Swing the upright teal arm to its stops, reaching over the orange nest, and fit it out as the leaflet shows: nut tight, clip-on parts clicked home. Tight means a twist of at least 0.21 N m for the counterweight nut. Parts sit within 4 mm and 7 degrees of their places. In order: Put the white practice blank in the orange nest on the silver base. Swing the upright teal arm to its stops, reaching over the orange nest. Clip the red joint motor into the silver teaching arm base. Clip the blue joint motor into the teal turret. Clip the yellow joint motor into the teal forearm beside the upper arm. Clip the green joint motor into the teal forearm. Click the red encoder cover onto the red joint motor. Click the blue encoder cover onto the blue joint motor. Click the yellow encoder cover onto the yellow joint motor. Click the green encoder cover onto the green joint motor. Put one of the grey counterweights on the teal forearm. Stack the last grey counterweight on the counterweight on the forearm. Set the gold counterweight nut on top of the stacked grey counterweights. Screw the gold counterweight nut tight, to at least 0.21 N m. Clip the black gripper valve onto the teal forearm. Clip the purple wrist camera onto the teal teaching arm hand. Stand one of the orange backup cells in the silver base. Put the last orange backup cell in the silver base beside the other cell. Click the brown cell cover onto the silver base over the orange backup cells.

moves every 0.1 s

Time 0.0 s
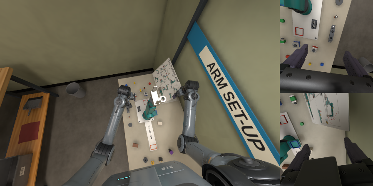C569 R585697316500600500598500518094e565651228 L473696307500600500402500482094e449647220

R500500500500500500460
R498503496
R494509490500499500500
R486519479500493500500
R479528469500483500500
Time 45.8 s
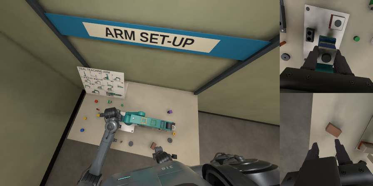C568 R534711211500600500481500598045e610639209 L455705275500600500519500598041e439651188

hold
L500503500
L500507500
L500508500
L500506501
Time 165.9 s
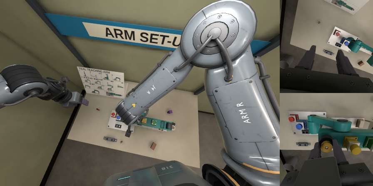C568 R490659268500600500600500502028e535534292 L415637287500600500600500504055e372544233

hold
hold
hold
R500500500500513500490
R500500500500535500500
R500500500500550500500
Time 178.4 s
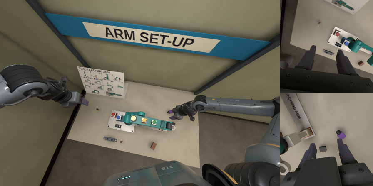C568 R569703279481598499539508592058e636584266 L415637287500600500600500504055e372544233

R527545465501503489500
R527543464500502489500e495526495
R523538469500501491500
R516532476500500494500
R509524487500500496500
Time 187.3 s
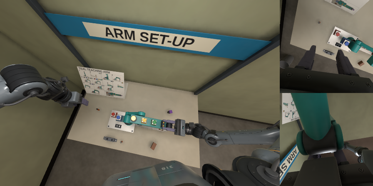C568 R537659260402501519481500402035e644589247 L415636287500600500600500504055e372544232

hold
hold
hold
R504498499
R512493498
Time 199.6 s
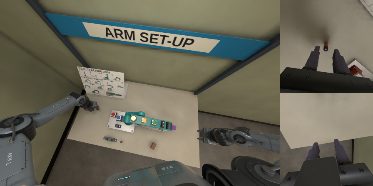C568 R612694242500600500519500598042e651559228 L398721298500600500595500532036e386595250

hold
L500500500500499500500
hold
hold
L500505499
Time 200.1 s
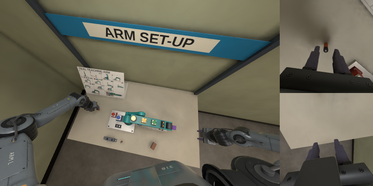C568 R612694241500600500519500598042e651560228 L398721298500600500594500533036e386595250

L500510498
L500514498
L500515500
L500512500
L500508500
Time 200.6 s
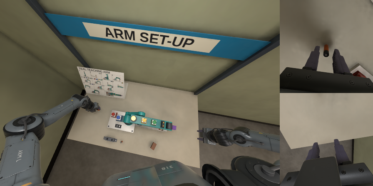C568 R612694241500600500519500598042e651560228 L398728297500600500594500533036e390600251

hold
hold
L500500500500501500464
hold
hold
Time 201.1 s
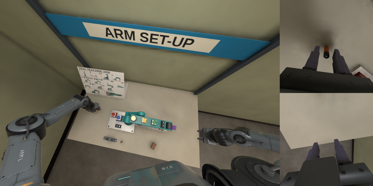C568 R612694241500600500519500598042e651560228 L398729297500600500595500532036e390601251

hold
hold
hold
hold
hold
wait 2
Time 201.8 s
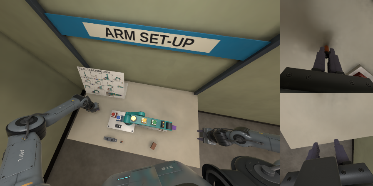C568 R612694241500600500519500598042e651560228 L398729298500600500595500532013e390601251

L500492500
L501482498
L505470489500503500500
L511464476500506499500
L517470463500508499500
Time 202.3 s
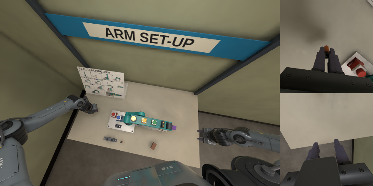C568 R612694242500600500519500598042e651560228 L401715290500600501596500526013e381592246

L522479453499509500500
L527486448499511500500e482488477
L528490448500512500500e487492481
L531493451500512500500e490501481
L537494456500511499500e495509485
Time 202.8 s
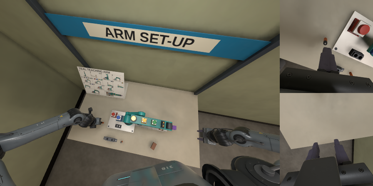C568 R612694241500600500519500598042e651559228 L417709263500600501600500505000e372587234

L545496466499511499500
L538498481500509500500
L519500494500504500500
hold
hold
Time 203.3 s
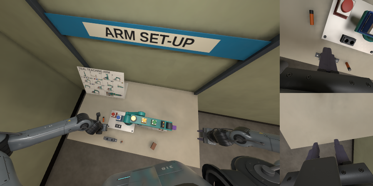C568 R612694241500600500519500598042e651559228 L429708255500600500600500495000e374590235

hold
hold
L496503506500500500536
L491507514499500500500
L484514525495498500500
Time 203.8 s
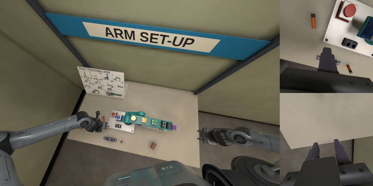C568 R612694241500600500519500598042e651559228 L426710260500600499600500496000e374591236

L478520533491496500500
L475524537488494500500
L475526536487494500500
L480527530489495500500
L485526522492496500500
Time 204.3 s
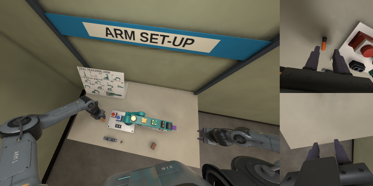C568 R612694242500600500519500598042e651559228 L414724278502597478600499506036e388598250

L491521511495497500500
L496514504
L498507501
L499502500500500501500
hold
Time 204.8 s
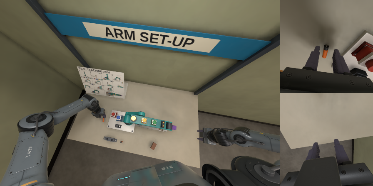C568 R612694242500600500519500598042e651559228 L413729280502597474600500508036e395604254

L500500500
L500501500
L500504500
L499507499
L499510499500499500500
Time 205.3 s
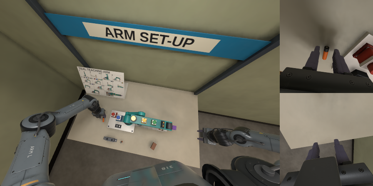C568 R612694241500600500519500598042e651559228 L412731279502597474600500508036e396605254

L500511500
L501509501
L500506500
hold
L500501500
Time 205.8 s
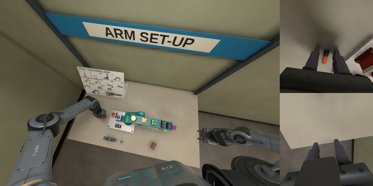C568 R612694241500600500519500598042e651559228 L412735279502597474600500509036e399608254

L500500500500500500464
L500500500
hold
hold
hold
hold
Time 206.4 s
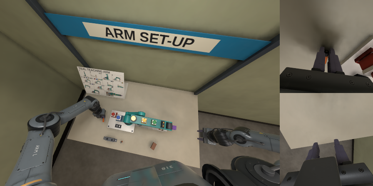C568 R612694241500600500519500598042e651559228 L412735279502597474600500509013e399608254

hold
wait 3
L500491500
L501481500502501498500
L507474498508507490500
L515470493514513481500e453470469
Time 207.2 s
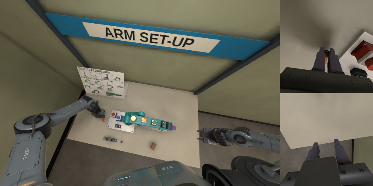C568 R612694242500600500519500598042e651559228 L414728279507598479600494504013e390602251

L523473489519516476500
L528479488522517476500
L530484487524517477500
L529486487527516478500
L528488486529515480500
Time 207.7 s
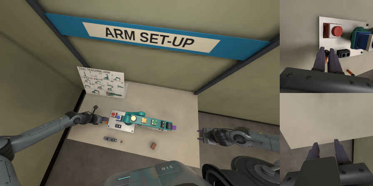C568 R612694242500600500519500598042e651559228 L428717273545588511584461463013e372594228

L528489485530514482500
L528489486532512484500
L528489486533510485500
L529490484534509487500
L529491482534507489500
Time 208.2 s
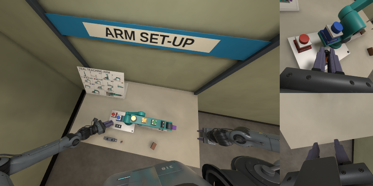C568 R612694241500600500519500598042e651559228 L444711265573555541562474426013e370602213

L527495482531504491500
L523499484526502493500
L515504489517501495500
L507507495509500497500
L502506499504500499500
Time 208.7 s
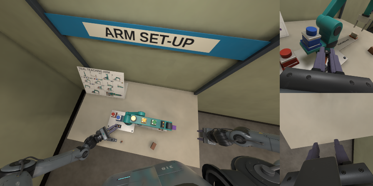C568 R612694241500600500519500598042e651560228 L454711259580527554557499418013e379618208

hold
hold
hold
L499504500
L499508500499500501500
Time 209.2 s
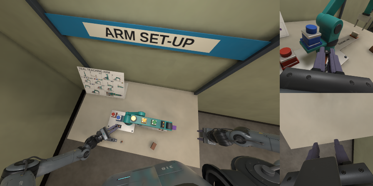C568 R612694241500600500519500598042e651560228 L453713259580526555557500418013e380619208

L500508499
L500507499
L500508500
L500507500
L500504500
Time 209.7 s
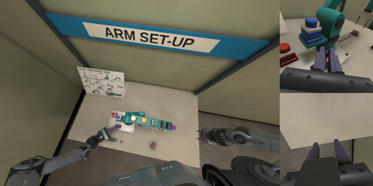C568 R612694241500600500519500598042e651560228 L454716258579527554557500418013e382622208

hold
hold
hold
L500504500
L500508500e506507503
L500509500
